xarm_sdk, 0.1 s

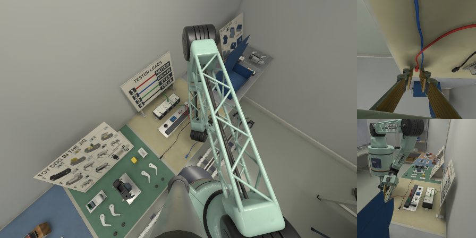R 532 305 29, 79 3 -61, 4 99 10, 24. Base. Head 42 66. Camera 24 250 940, 30 27 -91, 67 -74 0
arm.set_servo_cartesian([531.5, 305.2, 29.4, 170.6, 51.9, 170.2])
arm.set_gripper_position(116)
base.move(0.0, 0.0, 0.0)
head.move(42.0, 66.1)

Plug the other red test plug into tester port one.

arm.set_gripper_position(0)
head.move(41.8, 65.9)
